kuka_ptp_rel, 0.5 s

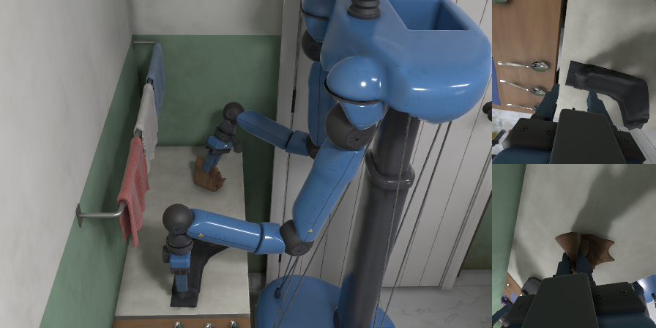R joints 25 -12 117 24 -89 20, 420 -278 850, 40 25 -88, -57 -68 -46, 14. L joints 5 10 105 0 -114 -5, 480 247 885, 0 0 -100, 0 -100 0, 55. Torso joints 698. Base. Camera 364 1187 2014, -4 -79 -62, -100 4 2

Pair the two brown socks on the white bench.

R: PTP_REL {A1 8.59, A2 -3.75, A3 -2.23, A4 9.32, A5 6.31, A6 -6.46}
R: GRIP(10.8)
